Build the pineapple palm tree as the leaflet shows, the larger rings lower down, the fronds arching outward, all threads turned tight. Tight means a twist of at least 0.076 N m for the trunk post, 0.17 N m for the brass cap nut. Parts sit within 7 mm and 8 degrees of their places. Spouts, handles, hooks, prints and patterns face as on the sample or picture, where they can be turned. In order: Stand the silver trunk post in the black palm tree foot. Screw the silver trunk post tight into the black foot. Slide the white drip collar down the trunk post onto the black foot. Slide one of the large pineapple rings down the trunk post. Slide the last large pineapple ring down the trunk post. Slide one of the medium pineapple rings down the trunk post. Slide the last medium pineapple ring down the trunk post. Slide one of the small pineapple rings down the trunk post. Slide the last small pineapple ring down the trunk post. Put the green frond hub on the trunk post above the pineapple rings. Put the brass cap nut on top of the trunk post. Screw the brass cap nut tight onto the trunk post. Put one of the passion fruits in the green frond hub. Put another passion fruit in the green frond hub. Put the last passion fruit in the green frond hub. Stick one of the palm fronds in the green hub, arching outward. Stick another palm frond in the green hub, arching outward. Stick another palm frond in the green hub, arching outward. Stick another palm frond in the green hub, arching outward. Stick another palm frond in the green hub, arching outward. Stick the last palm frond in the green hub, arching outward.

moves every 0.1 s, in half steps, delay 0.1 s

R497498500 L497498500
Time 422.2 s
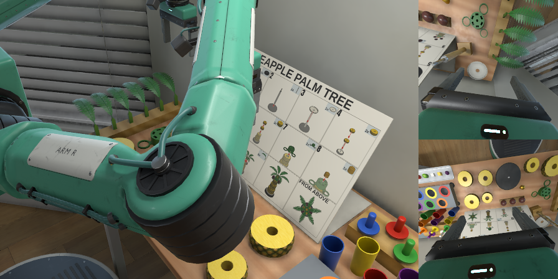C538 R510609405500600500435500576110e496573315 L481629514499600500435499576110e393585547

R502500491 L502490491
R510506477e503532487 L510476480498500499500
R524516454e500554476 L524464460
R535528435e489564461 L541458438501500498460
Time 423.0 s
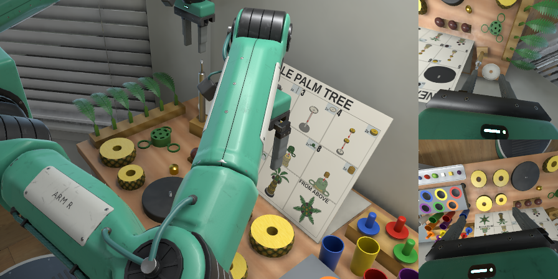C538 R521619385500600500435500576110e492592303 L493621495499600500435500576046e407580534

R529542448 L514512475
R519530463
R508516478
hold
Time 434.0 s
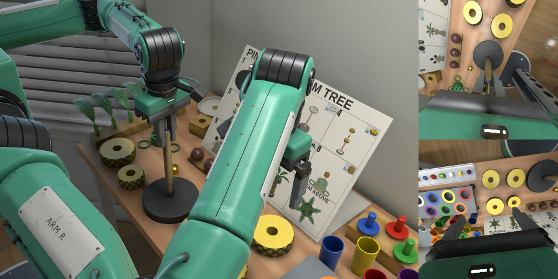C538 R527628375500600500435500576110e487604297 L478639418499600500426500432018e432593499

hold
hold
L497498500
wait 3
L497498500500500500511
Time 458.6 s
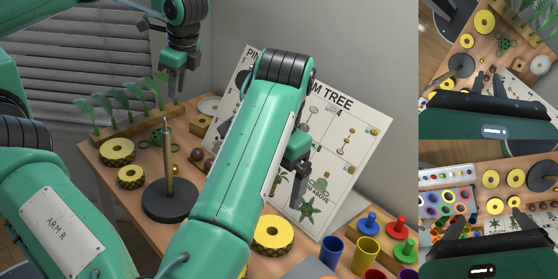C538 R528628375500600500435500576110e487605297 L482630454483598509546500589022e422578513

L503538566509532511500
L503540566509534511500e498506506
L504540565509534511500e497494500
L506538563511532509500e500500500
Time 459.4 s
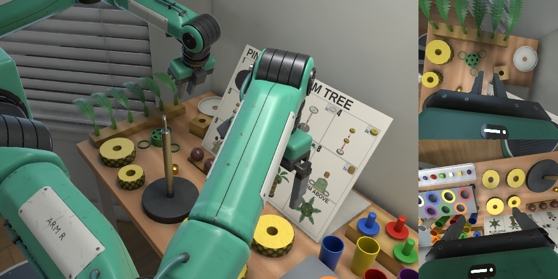C538 R528628375500600500435500576110e487605297 L485648483478592533583500556022e420581517

L504540562514534505500
L504542562513532503500
L504542565513532503500
L506544569513534503500e492510515
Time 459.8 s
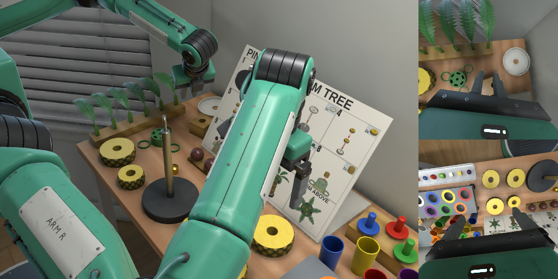C538 R528628375500600500435500576110e487605297 L487657497484587546594500533022e419584521

L509546572513532503500e491522519
L513548576514530502500e492534522
L515546574511526499500e490528520
L516538564508520499500
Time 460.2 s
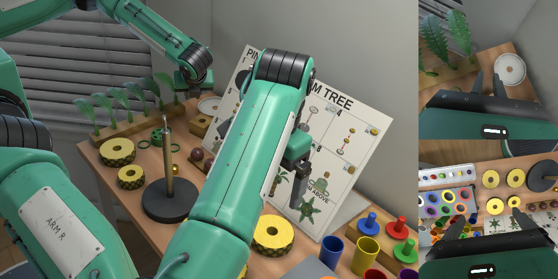C538 R528628375500600500435500576110e487605297 L489668513494582557600501509022e417589525

L512528550506514500500
L510522538504512498500
L506510524
hold
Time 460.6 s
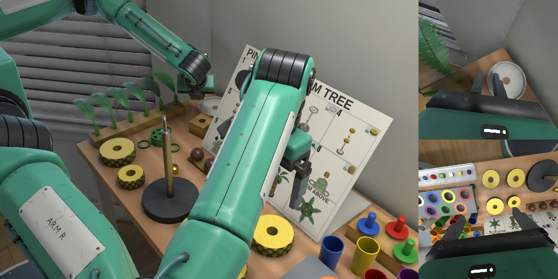C538 R528628375500600500435500576110e487605297 L493675524501579562600501497022e415592528

hold
hold
L497514497
L498530496
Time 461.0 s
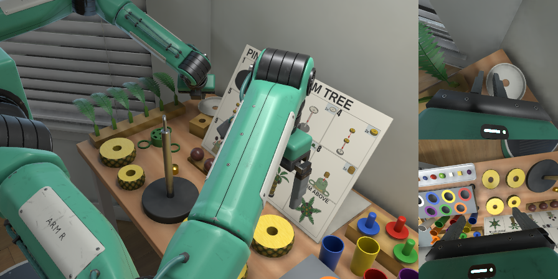C538 R528628375500600500435500576110e487605297 L493676525502579562600500496022e415593529

L498536496
L498530499
L497516500
hold
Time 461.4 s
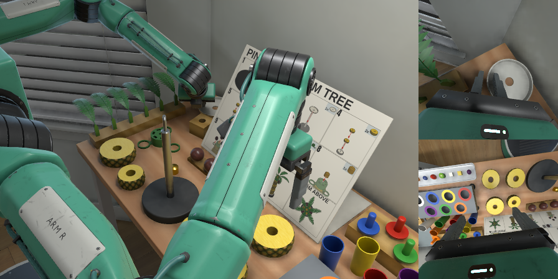C538 R528628375500600500435500576110e487605297 L493683525502579562600500496022e416597528

hold
L497498500500500500478
hold
hold
hold
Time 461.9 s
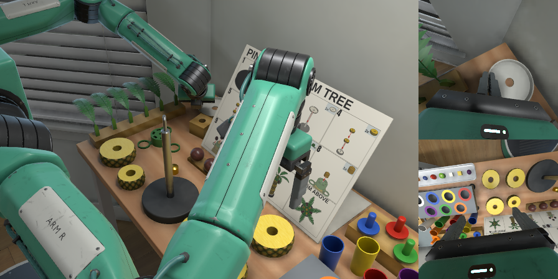C538 R528628375500600500435500576110e487605297 L493683525502579562600500496003e416598528

L496488499
L493472496
L480456490500506500500e489466509
L460446479500514500500e474446520
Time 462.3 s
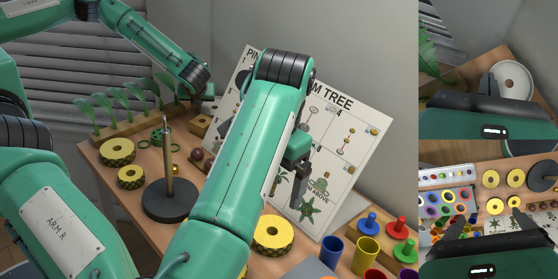C538 R528628375500600500435500576110e487605297 L493681525502579562600500496002e416596528

L451438462501520498500
L453432448500524500500
L459428437500528500500
L464428431500532500500
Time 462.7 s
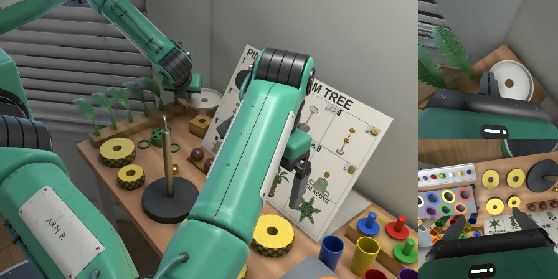C538 R527628375500600500435500576110e487605297 L484668517511578561598500482002e409584533

L470428428499534502500
L473428428499534502500
L478430428500536500500e485448490
L484434430500536500500
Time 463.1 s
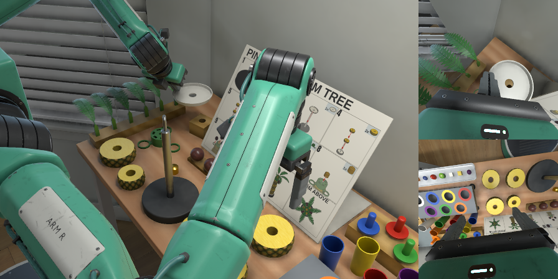C538 R528628375500600500435500576110e487605297 L478653502526579556591500458002e404572533

L487436430500536500500
L488438431500536500500
L488440431500536500500
L490442430500536500500
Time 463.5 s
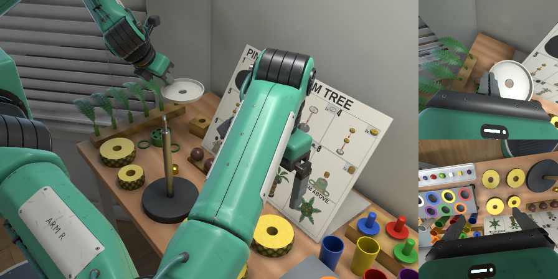C538 R528628375500600500435500576110e487605297 L475639486540578547576501435002e401562531

L491442428500536500500
L491442425500536500500
L492442421500536500500
L494444415500536500500e503474479
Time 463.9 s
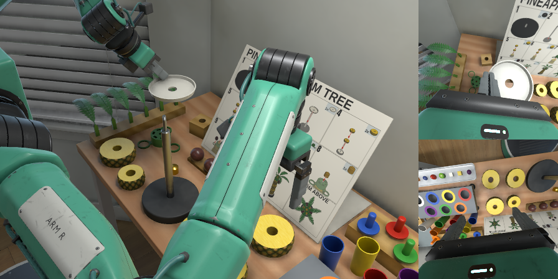C538 R528628375500600500435500576110e487605297 L473626470551579535556501417002e399556528

L497450409500534500500e512476468
L499460404500532500500e523484462
L504474408498528499500e530492457
L509488420498520499500
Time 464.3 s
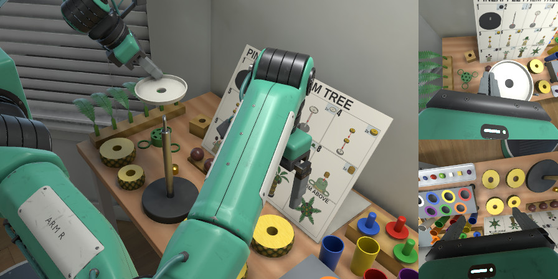C538 R527628375500600500435500576110e487605297 L473616451558579521532502405002e402551521

L511498435498514499500
L509502450500510500500
L505502467500508500500
hold
